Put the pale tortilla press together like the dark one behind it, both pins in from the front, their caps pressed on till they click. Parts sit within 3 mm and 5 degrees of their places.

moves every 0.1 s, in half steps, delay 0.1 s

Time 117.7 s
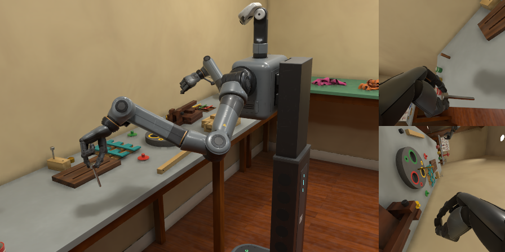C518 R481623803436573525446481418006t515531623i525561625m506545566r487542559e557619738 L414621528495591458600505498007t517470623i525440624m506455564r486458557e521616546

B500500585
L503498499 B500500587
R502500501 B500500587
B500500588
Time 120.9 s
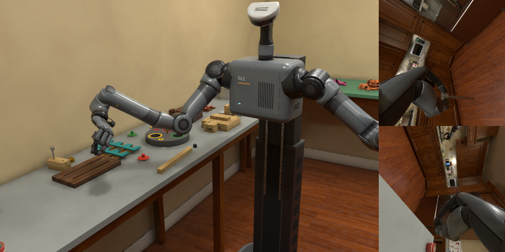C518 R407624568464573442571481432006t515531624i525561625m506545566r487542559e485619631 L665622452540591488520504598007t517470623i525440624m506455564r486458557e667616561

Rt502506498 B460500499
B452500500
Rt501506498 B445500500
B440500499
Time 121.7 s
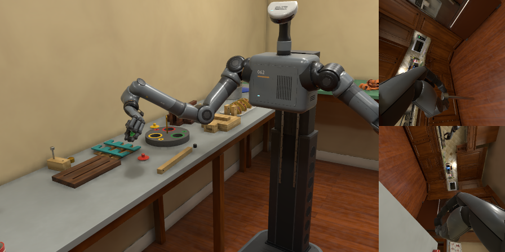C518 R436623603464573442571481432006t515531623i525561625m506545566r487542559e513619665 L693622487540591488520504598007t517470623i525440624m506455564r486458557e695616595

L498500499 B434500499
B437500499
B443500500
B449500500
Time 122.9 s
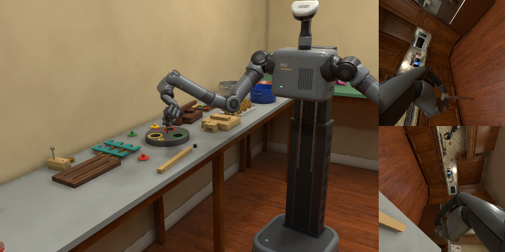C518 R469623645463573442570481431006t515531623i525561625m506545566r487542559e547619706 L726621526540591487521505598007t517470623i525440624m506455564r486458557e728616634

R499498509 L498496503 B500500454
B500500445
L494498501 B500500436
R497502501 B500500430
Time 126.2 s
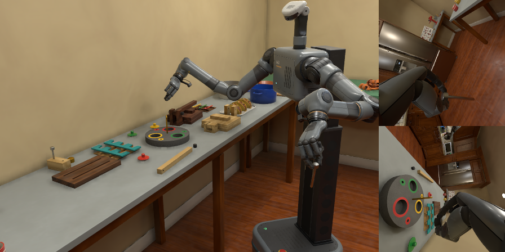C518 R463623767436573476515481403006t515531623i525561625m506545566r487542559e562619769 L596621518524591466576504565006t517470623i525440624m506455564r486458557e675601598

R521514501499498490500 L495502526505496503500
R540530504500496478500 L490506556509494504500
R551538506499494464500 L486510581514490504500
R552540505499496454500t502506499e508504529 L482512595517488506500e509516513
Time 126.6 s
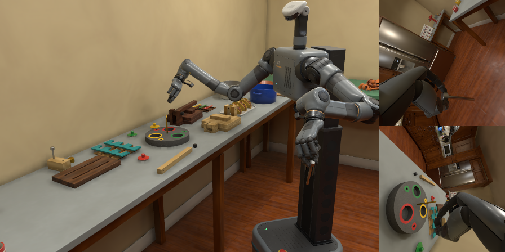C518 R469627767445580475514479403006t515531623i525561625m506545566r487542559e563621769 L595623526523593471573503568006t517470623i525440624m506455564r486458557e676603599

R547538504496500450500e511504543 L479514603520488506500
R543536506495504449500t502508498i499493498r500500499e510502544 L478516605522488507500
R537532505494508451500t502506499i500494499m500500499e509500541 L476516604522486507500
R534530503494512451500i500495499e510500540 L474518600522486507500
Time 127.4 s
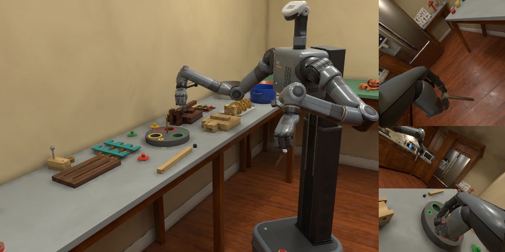C518 R488642768507594468481470407006t516531624i525561625m506545566r487542559e568622785 L583630570515599504559488580006t517470623i525440624m506455564r486458557e674613605

R527526506488524456500i499494498e522504536 L456518595522486507500
R526526505488524456500e524508525 L452518593522488507500
R526526505487526458500 L449518591522488507500
R526524505488526459500 L445516589522488507500
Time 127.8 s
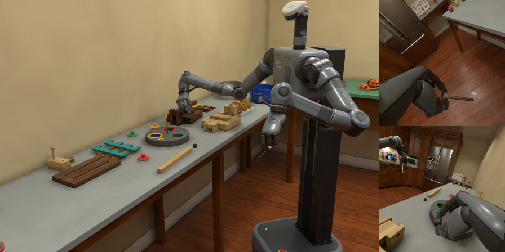C518 R494647769530585457455473415006t516531624i525561625m506545567r487542559e573623792 L574634592509597521552478583006t517470623i525440624m506455564r486458557e667618606

R526524505488526459500 L445516589520488506500
R526524505487526461500 L450516589520488506500
R523522505490520467500 L452516593519488507500
R517514504494514477500 L457514596517488506500
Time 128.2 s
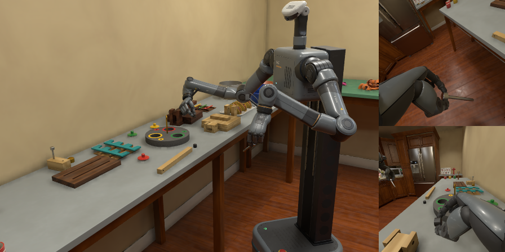C518 R500652770543569443433483428006t516531624i525561625m506545567r487542559e578627792 L562637612502594535545468583006t517470623i525440624m506455564r486458557e655625608

R509506501496508488500 L461514598517490506500e459524523
L463514598517490506500
R500500500 L468514598517490506500
L471514600516490505500
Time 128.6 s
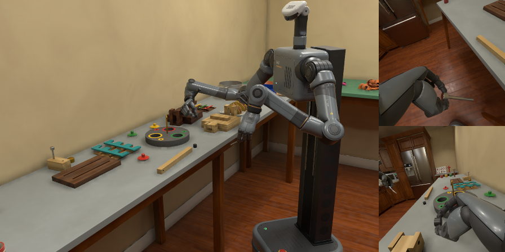C518 R502653770546565439428487432006t516531624i525561625m506545567r487542559e581629792 L553640633495588546540459582006t517470623i525440624m506455564r486458557e645630613

L476514604516490505500
L481514604517490506500
L487514606517490506500e485522542
L494514606516490505500e488520540
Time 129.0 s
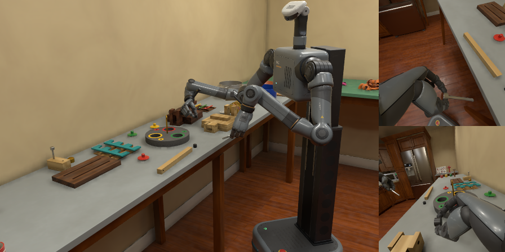C518 R502653770546565439428487432006t516531624i525561625m506545567r487542559e580629792 L548644656487582556535451580006t517470623i525440624m506455564r486458557e639636623

L501514605517490506500e495520544
L506514606517490506500e503520547
L511514605517490506500e507516548
L515516607517488506500e510514547
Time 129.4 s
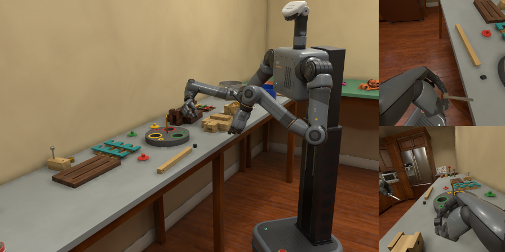C518 R502653770546565439428487432006t516531624i525561625m506545567r487542559e580629792 L548646680479574564531443576006t517470623i525440624m506455564r486458557e637641632

L517516606517488506500
L518516605519488507500
L522518602519488507500
L524520603522488507500e526508541
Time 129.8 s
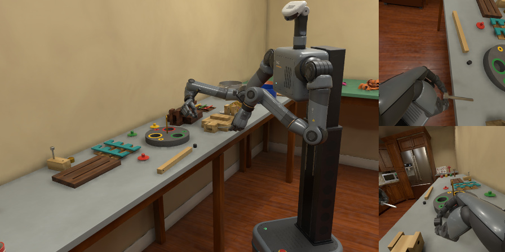C518 R502653770546565439428487432006t516531624i525561625m506545567r487542559e580629792 L551650703469564571527435571006t517470623i525440624m506455564r486458557e640644643

L525520602523486508500e527506539
L526520597522486507500t503489497e532504539
L522516581517490506500e526500533
L518512561514492504500e520500525
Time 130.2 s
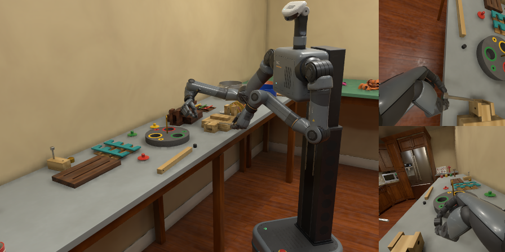C518 R502653770546565439428487432006t516531624i525561625m506545567r487542559e580629792 L556654725459551576524426563006t517470623i525440624m506455564r486458557e646645652

L509506530508496503500
L502502508
L500500500
hold
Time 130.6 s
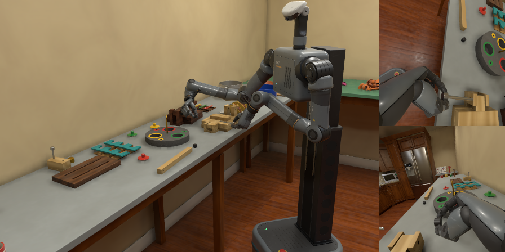C518 R502653770546565439428487432006t516531624i525561625m506545567r487542559e580629792 L557655731456546577524423560006t517470623i525440624m506455564r486458557e648645656

L501500498
Rt501506498
L499500497
L500502496
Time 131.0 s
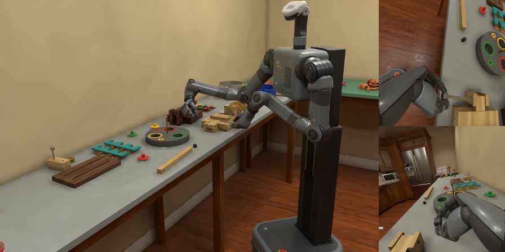C518 R502653770546565439428487432006t515531623i525561625m506545567r487542559e580629792 L557655731456546577524423560006t517470623i525440624m506455564r486458557e648645656

hold
hold
hold
L501518510502496501500
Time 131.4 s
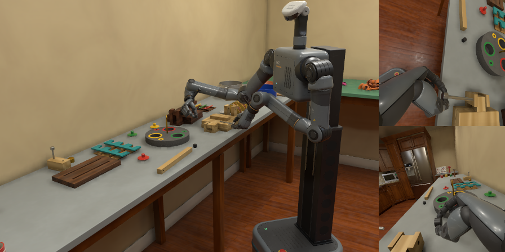C518 R502653770546565439428487432006t515531623i525561625m506545567r487542559e580629792 L557655730456546577524423560006t517470623i525440624m506455564r486458557e649645655

L500538519502492504500
L498548525502490504500
L497546527502492501500
L492532523502494501500e491500511
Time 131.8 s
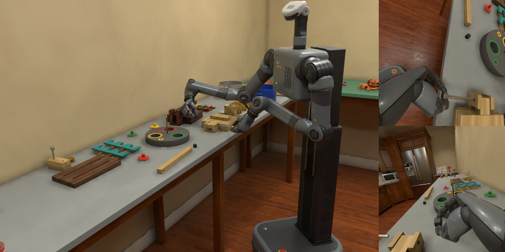C518 R502653770546565439428487432006t515531623i525561625m506545567r487542559e580629792 L557663734451545575522423560006t517470623i525440624m506455564r486458557e650645657

L485514516e483500508
hold
hold
L500498500
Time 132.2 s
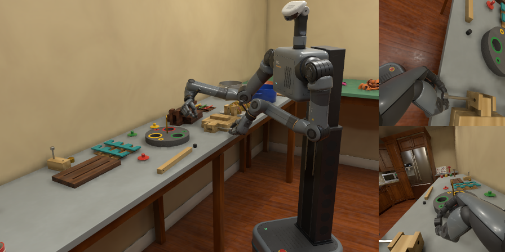C518 R502653770546565439428487432006t515531623i525561625m506545567r487542559e580629792 L554666737449544574521423560006t517470623i525440624m506455564r486458557e648645659

hold
hold
L494500501
L490498505500502500500
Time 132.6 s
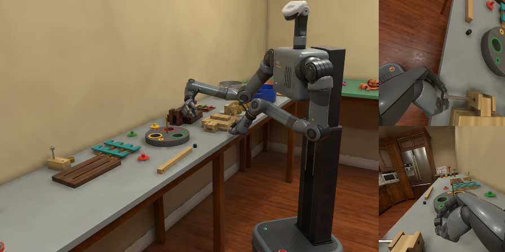C518 R502653770546565439428487432006t515531623i525561625m506545567r487542559e580629792 L554666737449544574521423560006t517470623i525440624m506455564r486458557e648645659

L488498507
L490498508
L494500506
hold
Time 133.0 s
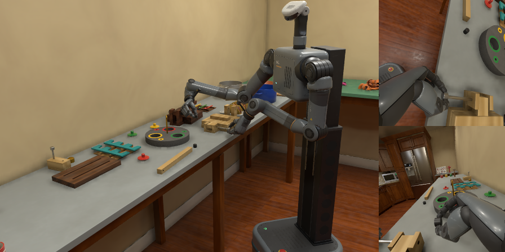C518 R502653770546565439428487432006t515531623i525561625m506545567r487542559e580629792 L552666739450544575521423560006t517470623i525440624m506455564r486458557e646645661

hold
hold
L493500503501500503500
L486502507
L484502511
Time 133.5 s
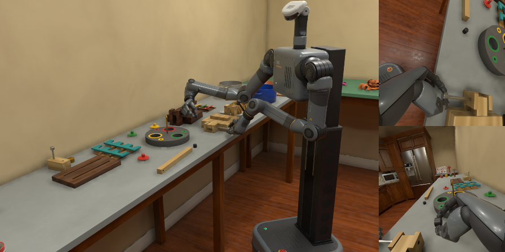C518 R502653770546565439428487432006t515531623i525561625m506545567r487542559e580629792 L551666739450543575522423560006t517470623i525440624m506455564r486458557e646645661

L482500513502500501500
L480498513
L479500515
L475500517e460498503
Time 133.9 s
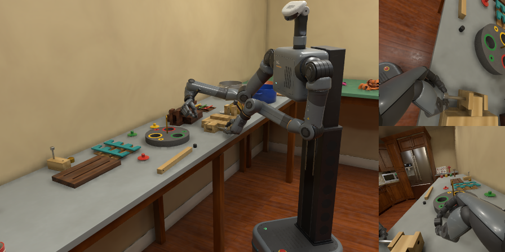C518 R502653770546565439428487432006t515531623i525561625m506545567r487542559e580629792 L547666742449543575523423559006t517470623i525440624m506455564r486458557e642645664

L474500519e446498491
L471500519e443496489
L471498519e443492492
L474498519e446490491
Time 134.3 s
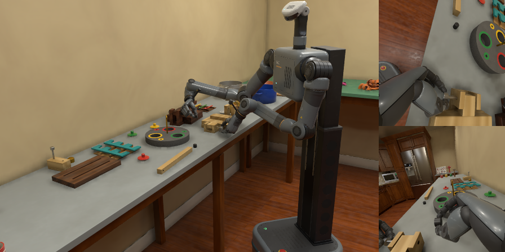C518 R502653770546565439428487432006t515531623i525561625m506545567r487542559e580629792 L540666746449543575523423559006t517470623i525440624m506455564r486458557e632644663

L478500516e452488493
L486500510e470492495
hold
hold
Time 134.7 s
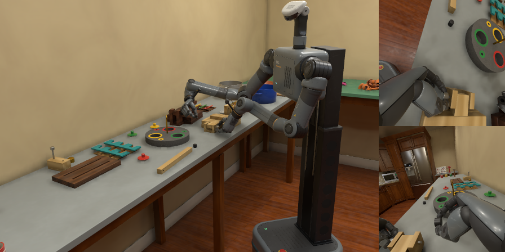C518 R502653770546565439428487432006t515531623i525561625m506545567r487542559e580629792 L536666749449543575522423559006t517470623i525440624m506455564r486458557e623642662

hold
Lt502492498i499507498
Lt501497499i500502499
Lt500501500i500499500
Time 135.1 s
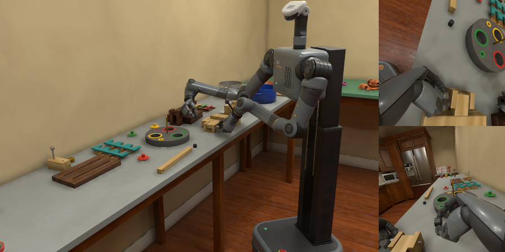C518 R502653770546565439428487432006t515531623i525561625m506545567r487542559e580629792 L537666749449543575523423559007t517470623i525440624m506455564r486458557e623642662

Lt500501500i500499500
Lt500502500i500498500
Lt500502500i500498500
Lt500504500i500496500
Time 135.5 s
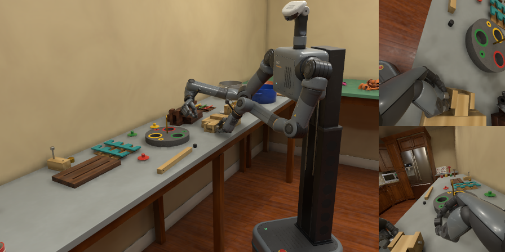C518 R502653770546565439428487432006t515531623i525561625m506545567r487542559e580629792 L537666749449543575523423559010t517472623i525437624m506455564r486458557e623642662

Lt500503500i500495500m500500502r500501501
Lm500501505r500501505
Rt501505499 Li500497500m500502507r500502506
R500500500501500498500 L498498499t500501501m500501507r500502506
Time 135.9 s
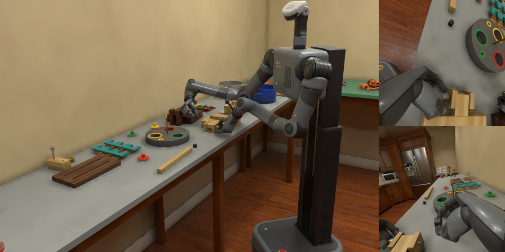C518 R502653770546565439428487432006t515531623i525561625m506545567r487542559e580629792 L537666749449543575523423559015t517475623i525433624m506456567r487459560e623642662

R503502499510500492500 L498494496m500500506r500501505
R504504498519500486500 L495488492
R507508497527502480500 L496486488
R508510495535502475500e500486526 L499484487m500500501r500500501
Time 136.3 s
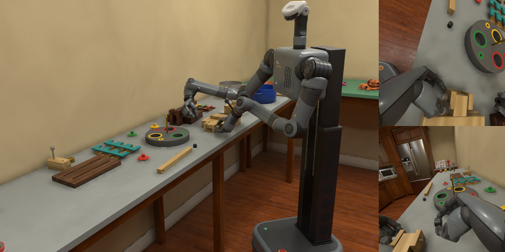C518 R503654770551567445427499431006t515531623i525561625m506545567r487542559e580628792 L536665748449543575523423559016t517476624i525431625m506456574r487460566e622642662

R508512495537502472500e493482529 L508490484
R509514497537500472500e488480523 L517494485t500497500i500501501
R508512495536500473500e484476518 L524496496t500494500i500503501
R508512495536502473500e478470519 L525498509i500504500
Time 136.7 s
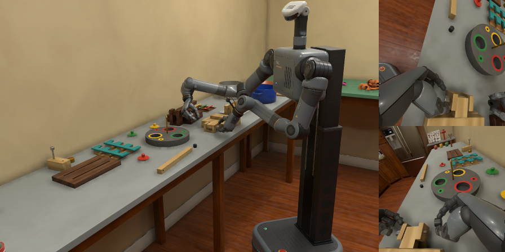C518 R505657770564567464430533436006t515531623i525561625m506545567r487542559e579625797 L538663745449543575523423559015t517475624i525432625m506457574r487460566e624643659

R508512495537502472500e474468514 L521500516t500495500i499507500
R509516497536500473500e472468513 L514502519t500499499i500503499
R512520496530500479500t502506499i499493498e480472513 L504504517t500495498i499507498m500500499r500500499
R518526495522500484500t502505499i499494498e490482512 L495506511t500500499i500502500m500500501r500500501
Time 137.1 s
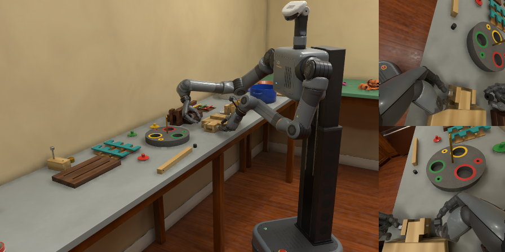C518 R507660770577561481439562450006t515531623i525561625m506545567r487542559e573618800 L542663748449543575523423559007t517470623i525438625m506457574r487460566e626643660

R520526494513500491500e502496508 L493504507t500496499i499505499m500500499r500499500
R519524496 L494500506t500493499i499507498m500500497r500500498
R511514498 Lt501490498i499510496r500500497
Lm500500497r500500497
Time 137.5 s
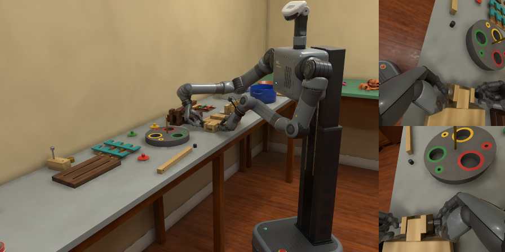C518 R512665769581557486443569456006t515530623i525560625m506545567r487542559e574617802 L541663750449543575523423559000t517464622i524445623m506456573r487460565e625642662

Lt500505502i501493503m500500503r500500502
R501500498
hold
L500500500i500496501
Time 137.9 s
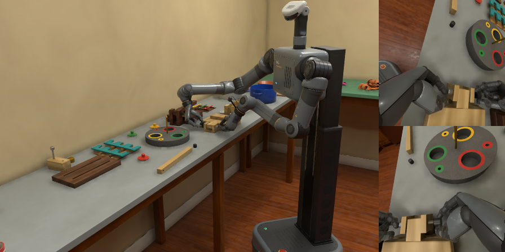C518 R512666769581558486443569456006t515530623i525560625m506545567r487542559e574617802 L541663750449543575523423559000t517466623i524442624m506457574r487460566e625642662

R501502498498498499500 Li500497500
R504506493498496496500
R508504491 Lt500501500
R510502492
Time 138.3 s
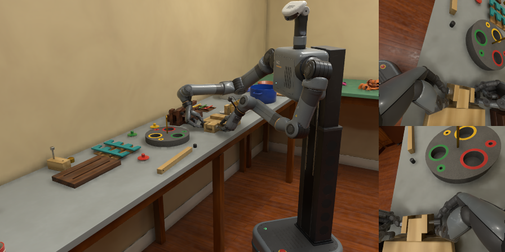C518 R512666768582556486445570454006t515530623i525560625m506545567r487542559e574617802 L541663750449543575523423559003t517467623i525439625m506456575r487460566e625642662

R512500493
R510498492
R506498494
hold
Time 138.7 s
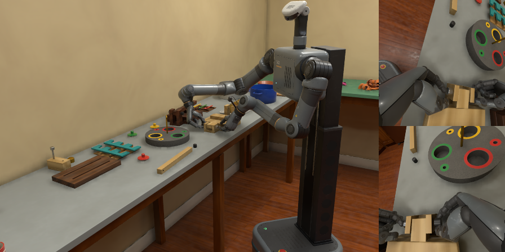C518 R515666767582556487445570454006t515530623i525560625m506545567r487542559e575618802 L541663750449543575523423559004t517468623i525439625m506456575r487460566e625642662

hold
Rt501504499i500496499 Li500500501
Rt500501500i500499500
Rt500499500i500501500 Li500501500
Rt500498500i500501500
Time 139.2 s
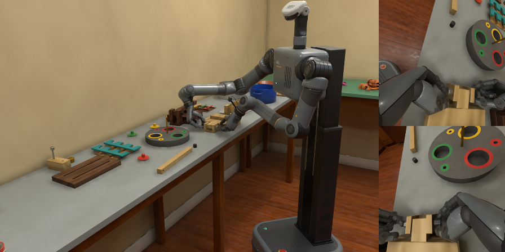C518 R515666766582556486445570454007t515530623i525561625m506545567r487542559e576618802 L541663750449543575523423559004t517468623i525439625m506456575r487460566e625642662

Rt500498500i500502500
Rt500497500i500503500
Rt501494500i501507500m500500502r500499502
Rt502496500m500499505r500499504
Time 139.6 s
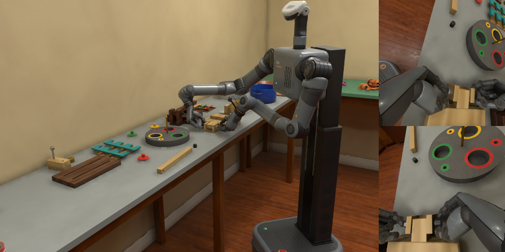C518 R515666766582556487445570454010t515527623i525563625m506545567r487542559e576619802 L541663750449543575522423559004t517468623i525439625m506456575r487460566e625642662

Rm500500505r500499505
Rm500500505r500499505
Rm500500504
R499494497
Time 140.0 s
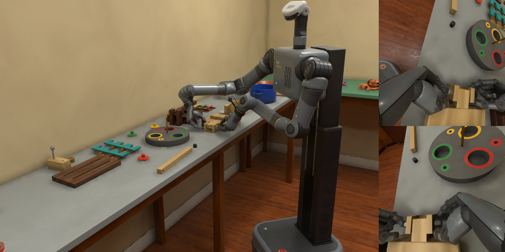C518 R515666766582556487445570454017t516524623i526569625m506544572r487540564e576619802 L541663750449543575523423559004t517468623i525439625m506456575r487460566e625642662

R494488494r500500501
R490484494e489490502
R486484496e485482505
R480488506e479476503
